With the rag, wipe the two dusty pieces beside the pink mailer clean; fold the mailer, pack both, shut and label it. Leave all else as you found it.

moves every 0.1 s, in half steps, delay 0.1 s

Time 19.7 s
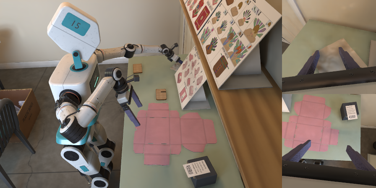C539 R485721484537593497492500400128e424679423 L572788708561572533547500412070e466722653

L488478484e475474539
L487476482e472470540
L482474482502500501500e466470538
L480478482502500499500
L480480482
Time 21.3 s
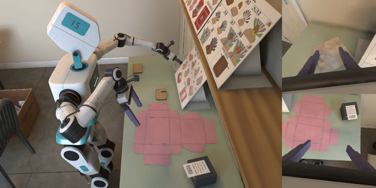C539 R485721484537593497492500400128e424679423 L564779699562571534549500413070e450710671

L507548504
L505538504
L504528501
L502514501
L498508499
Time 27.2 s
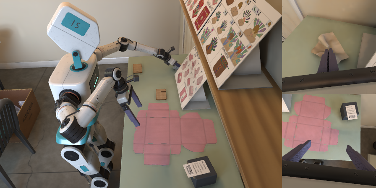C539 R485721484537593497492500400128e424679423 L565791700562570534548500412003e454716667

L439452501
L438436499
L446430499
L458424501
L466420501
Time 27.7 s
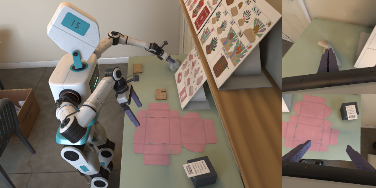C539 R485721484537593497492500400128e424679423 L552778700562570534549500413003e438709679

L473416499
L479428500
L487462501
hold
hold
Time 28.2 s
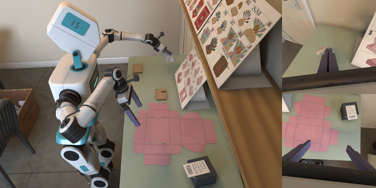C539 R485721484537593497492500400128e424679423 L545759700562571534548500413003e429706683

hold
hold
hold
hold
hold
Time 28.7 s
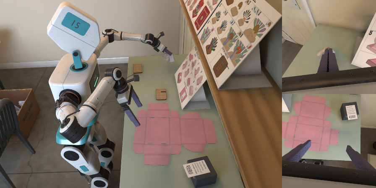C539 R485721484537593497492500400128e424679423 L545760700562571534548500413003e429706683

hold
hold
hold
hold
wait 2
L492500498499500502500
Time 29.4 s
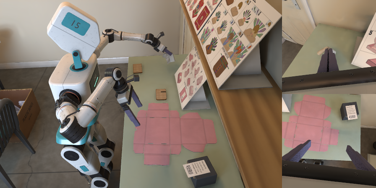C539 R485721484537593497492500400128e424679423 L545760700562571534548500413003e429706683

L452506493493494509500
L407510484488486513500
L387510480485484517500
L385512482484484518500
L385514482484484518500
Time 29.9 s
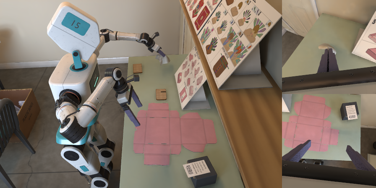C539 R485721484537593497492500400128e424679423 L531761697555577534554498416003e418707686

L385514480484484518500e437514503
L385516480484484518500e439518501
L387524480484484520500e440520498
L401546484484484520500e453516497
L419572485484482520500
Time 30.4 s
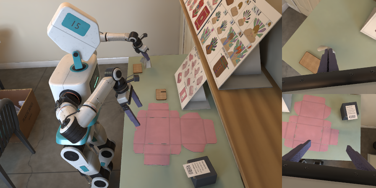C539 R485721484537593497492500400128e424679423 L497766692534590528568497426003e400711687

L451596490486482521500
L482604497487486517500
L496580499491492510500
L498544499
L498516499
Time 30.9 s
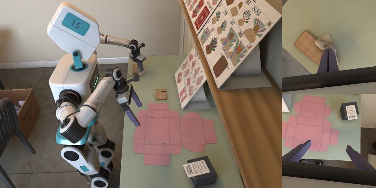C539 R485721484537593497492500400128e424679423 L485789690517597520577500436003e401710687

hold
hold
hold
hold
L496508536
L494508573
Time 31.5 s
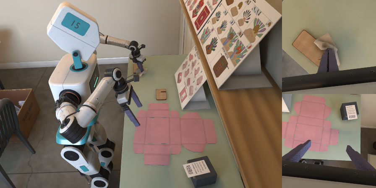C539 R485721484537593497492500400128e424679423 L485790689517596520577499437003e401710687

L492508587
L492508587e501508498
L492508587
L489508582
L475508551
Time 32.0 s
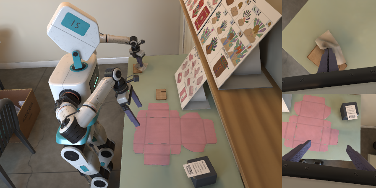C539 R485721484537593497492500400128e424679423 L484790710517597519577499437003e400711687

L460508518
L449508504
L450508494
L469508464e464508494
L490508433e482506497
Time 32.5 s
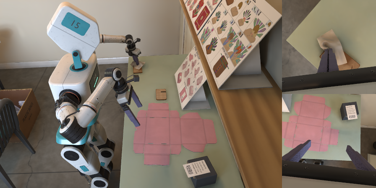C539 R485721484537593497492500400128e424679423 L475790716518596520577499437003e391712686

L501508417e496502499
L501508415e500498500
L501510415e510498501
L504508420e516498502
L521508450e532496505
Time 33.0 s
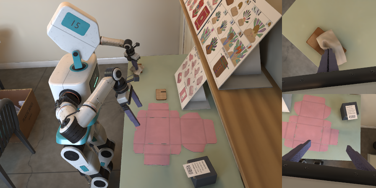C539 R485721484537593497492500400128e424679423 L475790696517596521577500437003e389712686

L538508484e544496506
L546508499
L541508501
L508508500
L471508500
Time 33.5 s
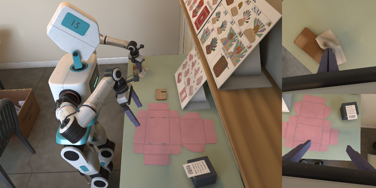C539 R485721484537593497492500400128e424679423 L483790689517597520577500437003e399711687

L452508499
L451508505
L467508534
L483508568e480506496
L491508585e492508498
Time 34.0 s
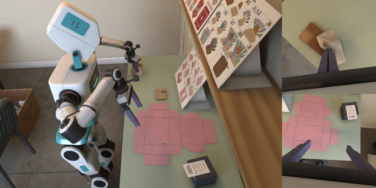C539 R485721484537593497492500400128e424679423 L475790692518596520577499437003e390712686

L492508587e498504499
L494508588e504498501
L497508582e514502502
L514508552
L535508522
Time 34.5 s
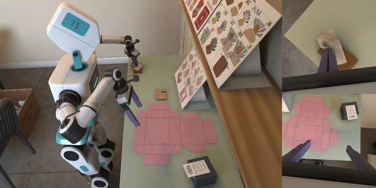C539 R485721484537593497492500400128e424679423 L474790714517597519577499437003e390713686

L544508506
L544508498
L530508467
L513508433
L505508418
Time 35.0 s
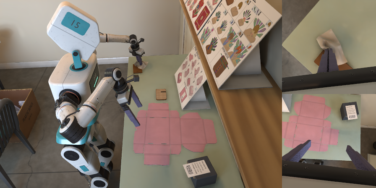C539 R485721484537593497492500400128e424679423 L483790716517597520578500437003e400710687

L503508416
L503508416e506504500
L502502420e508504500
L500470448e502502501
L501430484e492502500
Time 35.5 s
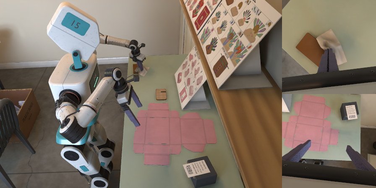C539 R485721484537593497492500400128e424679423 L485790694517596521577500437003e400711687

L499408498e492502500
L500406500e500500500
L500410500e510498501
L500416500e515498500
L500450500
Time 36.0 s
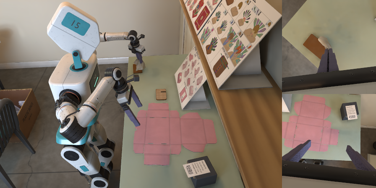C539 R485721484537593497492500400128e424679423 L485767690517597520577499437003e400711687

L502484501
hold
hold
hold
hold
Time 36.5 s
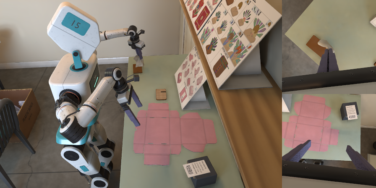C539 R485721484537593497492500400128e424679423 L485760690517597520577500436003e401711687

hold
hold
hold
hold
hold
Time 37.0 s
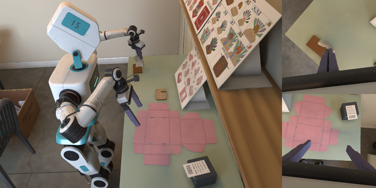C539 R485721484537593497492500400128e424679423 L485760690517597520577500437003e401711687

hold
hold
hold
L529504456500512500500
L558508414500526500500
L568508399500532500500
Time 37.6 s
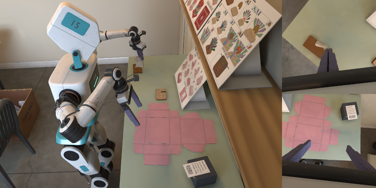C539 R485721484537593497492500400128e424679423 L489761683518597519573499432003e403710687

L568508399500532500500
L566508400500532500500
L566510400500532500500
L568508401498532499500
L568508401498532499500e580476469
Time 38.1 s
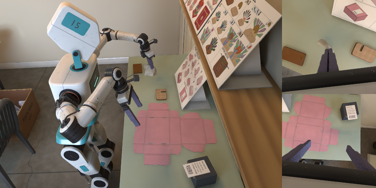C539 R485721484537593497492500400128e424679423 L508763655522597513549501413003e425704684

L567510403499532498500e579480462
L565516404499532498500
L558540413500532500500
L549564429501532498500
L529592456499532498500
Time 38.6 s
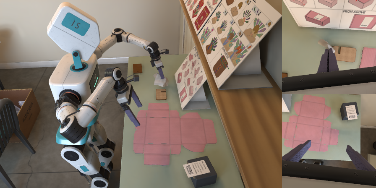C539 R485721484537593497492500400128e424679423 L524769631524597506523501403003e448700673

L511606484499530498500
L502582501499518498500
L501546504498506499500
L499518502
hold
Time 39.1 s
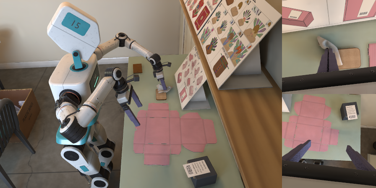C539 R485721484537593497492500400128e424679423 L529790625526597500502500400003e453708669

hold
L499508504500500500500
hold
L485508502e494494507
L468510503
L453510505
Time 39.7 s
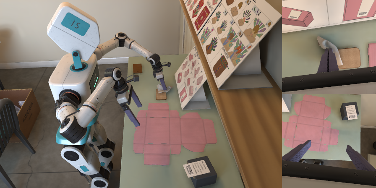C539 R485721484537593497492500400128e424679423 L528790625527596500502499400003e452707670

L448512506
L461512485
L477512450
L488512426
L493512421
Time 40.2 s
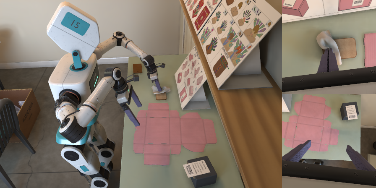C539 R485721484537593497492500400128e424679423 L519790622527596500502499400003e449707672

L494512419e549500458
L494512419e549498452
L506512441
L526512474
L541512495
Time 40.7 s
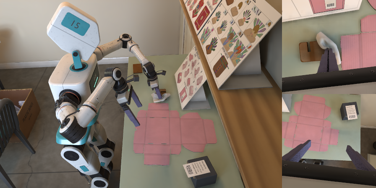C539 R485721484537593497492500400128e424679423 L518790601527596500502500400003e462707661

L546512500
L534512518
L517512544
L503512561
L500512566
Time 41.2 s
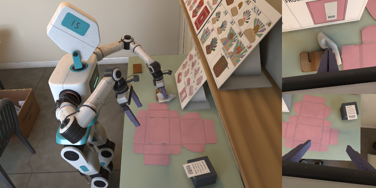C539 R485721484537593497492500400128e424679423 L528790602526596499502499400003e464708659

L498512535
L497512489
L496512455
L496512443e531496465
L483512458e519494476
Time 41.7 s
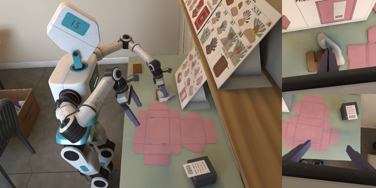C539 R485721484537593497492500400128e424679423 L528790606527596500502499400003e462708660

L465512484e498502501
L452512499
L448512506
L461512526
L481512559
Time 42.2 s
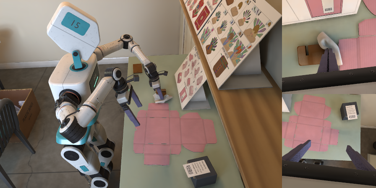C539 R485721484537593497492500400128e424679423 L520790599527596500502499400003e462707660

L494512581
L498512589
L500512589
L500512589
L510512567
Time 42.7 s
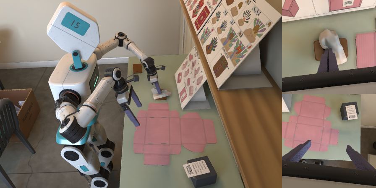C539 R485721484537593497492500400128e424679423 L518790615527596499502499400003e451707671

L528512533e510498494
L541512510e526496482
L545510504
L532486505
L515448504
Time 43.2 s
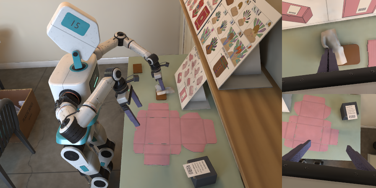C539 R485721484537593497492500400128e424679423 L526790625526597499502499400003e452707670

L506414502
L499404502
L498406501
L500408500e496464499
L500432500
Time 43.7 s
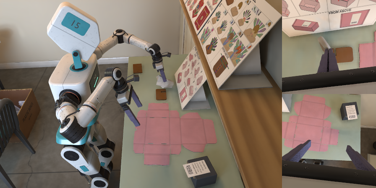C539 R485721484537593497492500400128e424679423 L528771625526596500502499400003e451701671

L500472500
hold
L502502501
hold
hold
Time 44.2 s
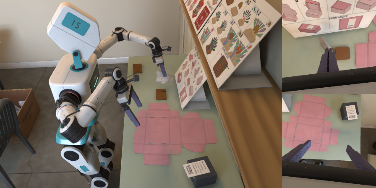C539 R485721484537593497492500400128e424679423 L528760626526597500502499400003e451697670

hold
hold
hold
hold
hold
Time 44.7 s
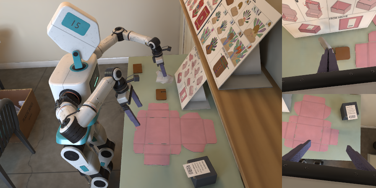C539 R485721484537593497492500400128e424679423 L528760625526597500502500400003e451697670

hold
hold
hold
hold
hold
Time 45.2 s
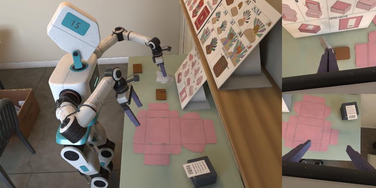C539 R485721484537593497492500400128e424679423 L528760625526597500502500400003e451697670

hold
hold
hold
hold
hold
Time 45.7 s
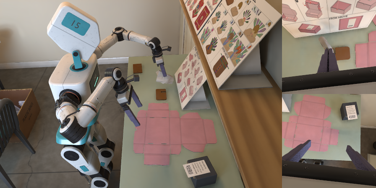C539 R485721484537593497492500400128e424679423 L528760625526597500502500400003e451697670

hold
hold
hold
L487466532502498494500
L477432566501496488500
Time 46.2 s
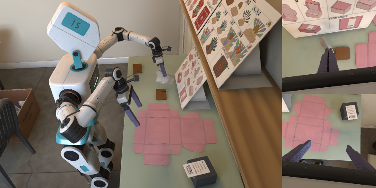C539 R485721484537593497492500400128e424679423 L528760625526597500502500400003e451697670

L487434588501496484500
L506456597502498486500
L525476603502496486500
L539490605502496486500
L546500602502496486500
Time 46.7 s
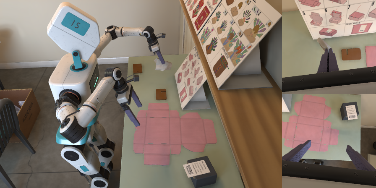C539 R485721484537593497492500400128e424679423 L528746649539592502506500400003e435699680

L551508600502496484500
L556516597502496484500
L559524594502496484500e505500497
L565532587502496484500e517502492
L569540580502496484500
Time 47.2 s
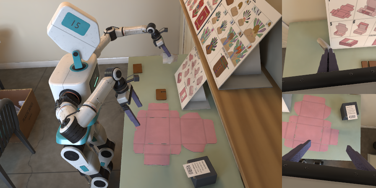C539 R485721484537593497492500400128e424679423 L541749674550587504509500400003e434701681

L569552572502496484500
L569560565503496482500
L564572553503496482500
L559586542502494484500
L549598526502494484500
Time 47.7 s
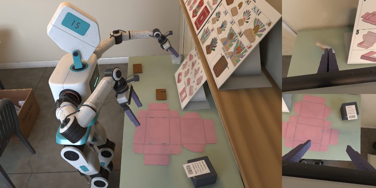C539 R485721484537593497492500400128e424679423 L561764697563578508512500401003e445707675

L537602510502496484500
L524578503501498490500
L515548498499498496540
L509522496501500498540
L505506497501500498540
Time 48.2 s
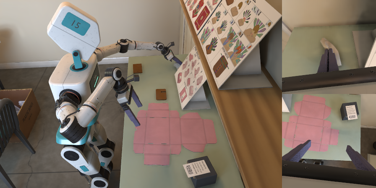C539 R485721484537593497492500400128e424679423 L569785701570571510515499401003e454720667

L500502500500500500540
L498502499500500500536
hold
hold
L500500500
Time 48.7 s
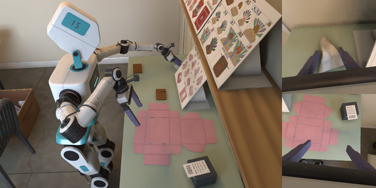C539 R485721484537593497492500400128e424679423 L570787700570570511515500401070e455721666

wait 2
L478474496
L454452493
L443436496
L450422492
L453420474499502504500
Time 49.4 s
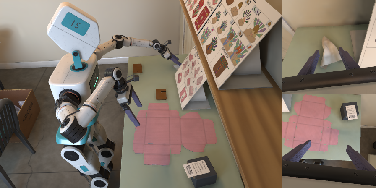C539 R485721484537593497492500400128e424679423 L562778700571570511516500401070e443713676

L447434439498504508500
L440446412499506512500
L438450403499508512500
L439452401499508512500
L437454401498508514500
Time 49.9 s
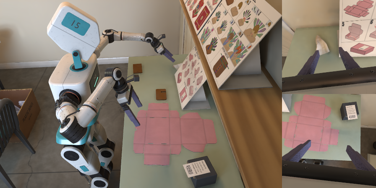C539 R485721484537593497492500400128e424679423 L548762685566574509512501401070e427706683

L439452401498508514500
L438452403499506512500
L437452401499506512500
L437452401498508514500e510482494
L439452401498508514500e521474491
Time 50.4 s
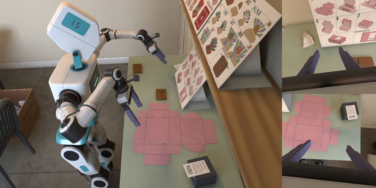C539 R485721484537593497492500400128e424679423 L529747656558581504505501400070e423705685

L439452401498508514500e527478491
L437454401498508514500e538472484
L437454401498508514500
L437452401501508513500
L437452401500506515500
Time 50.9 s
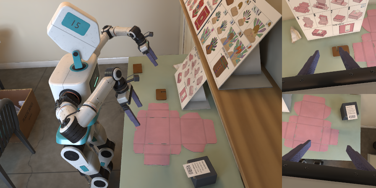C539 R485721484537593497492500400128e424679423 L512734629548588500498501400070e431697682

L437452401498506514500
L437452401499508512500
L448462421499506510500
L474480459
L493496490499502504500
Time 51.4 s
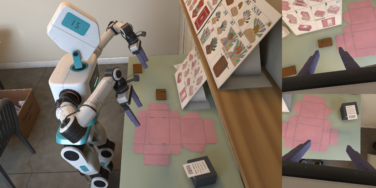C539 R485721484537593497492500400128e424679423 L495721603539592497493500400070e445685671

hold
hold
B496500497
B485500489
B473500479
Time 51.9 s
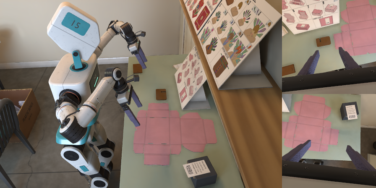C539 R485721484537593497492500400128e423679423 L494721602538593497492500400070e445685671

B468501475
L497496497 B475501480
L504500501 B489500491
L508504502
hold
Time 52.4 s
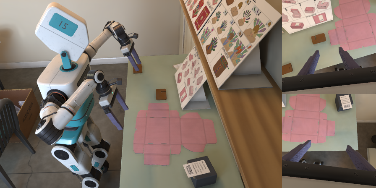C539 R466721479538593495485500401128e401679422 L484720596538592494485500401070e441684667

hold
hold
hold
hold
hold
